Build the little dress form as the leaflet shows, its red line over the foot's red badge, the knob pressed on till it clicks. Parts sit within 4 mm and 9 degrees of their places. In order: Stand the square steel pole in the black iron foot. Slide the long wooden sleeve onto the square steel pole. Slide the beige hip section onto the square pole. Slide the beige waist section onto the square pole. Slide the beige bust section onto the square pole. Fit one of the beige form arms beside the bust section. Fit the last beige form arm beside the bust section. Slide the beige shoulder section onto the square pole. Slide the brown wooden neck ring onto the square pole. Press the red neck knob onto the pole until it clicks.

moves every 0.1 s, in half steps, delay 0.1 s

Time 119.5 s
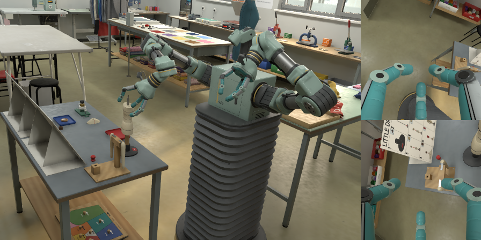C522 R452630605436576504576563515079t500453647i541524647m459524647e471574669 L549591550447576463415451519032t500524646i521488646m479488646e627584538

R500538502500500484500t500512500i490494500m510494500
R497564503498500473500t500512500i490494500m510494500
R497580503497500467500t500512500i490494500m511494500
R495588503496500462500t500511500i490494500m510494500
R497590503496500462500t500503499i495497499m505497499
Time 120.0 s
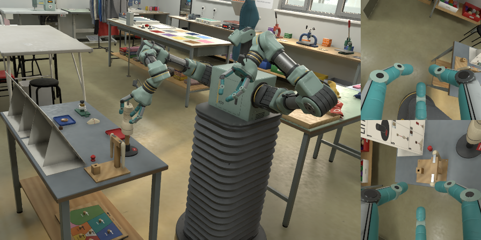C522 R452643605450587504586549514050t500468647i530517647m471517647e466582671 L549591549447577463415451519032t500524646i521488646m479488646e627584538

R498578502497500467500t500502500i498499500m503498500
R500564502498500473500t500502499i498499499m502499499
R500542502498500481500t500506499i494497498m506496498
R501526504499500487500t500500501i499500500m501499500
R502510502t500502500i496498499m504497499
